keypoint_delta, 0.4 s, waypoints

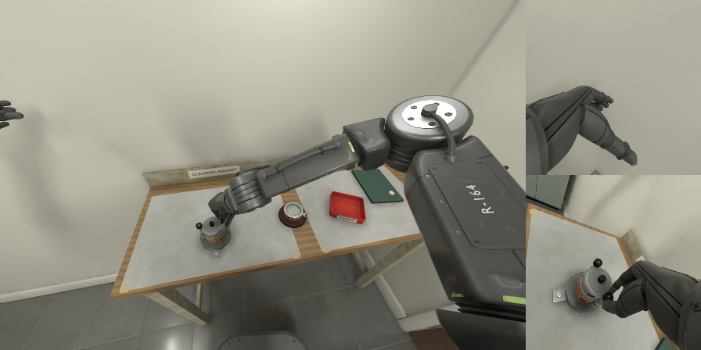R -110 434 270, 0 100 0, -81 0 59, 5, tips 13 27 105, 13 53 105, 6 37 55, -8 34 49, -18 35 44. L -514 152 348, 55 22 81, 83 -3 -56, 81, tips 13 10 103, 18 -89 104, 3 -90 105, -11 -90 102, -24 -88 86. Base. Camera 518, 0 69 72, 100 0 0

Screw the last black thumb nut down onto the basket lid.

R500500500503500497496500503t488500500i511500500m500500504r500499503l500499503 L500500500500500500500500500 B500500500
